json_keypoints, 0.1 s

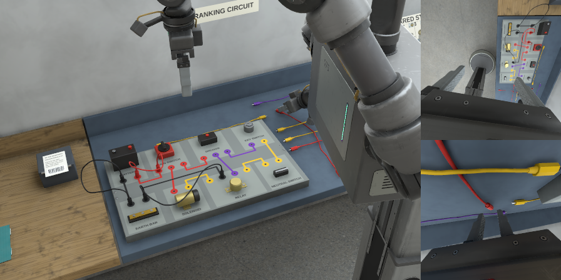R 57 -674 42, 41 -64 -65, 85 53 1, 28. L 450 -79 590, 0 0 -100, 0 -100 0, 110. Base. Camera 470 828 1135, -6 -78 -63, -99 12 -5
{"right": {"points": [8.3, -597.4, 119.2, 36.9, -687.3, 41.4, 77.8, -661.6, 41.6]}, "left": {"points": [450.4, -79.6, 709.9, 450.4, -144.3, 589.7, 449.9, -14.3, 590.1]}, "base": [0.0, 0.0, 0.000]}

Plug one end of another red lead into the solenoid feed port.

{"right": {"points": [15.9, -607.9, 103.0, 43.7, -699.0, 26.1, 84.7, -673.6, 26.0]}, "left": {"points": [450.7, -80.0, 709.8, 450.6, -144.6, 589.6, 450.1, -14.6, 590.0]}}
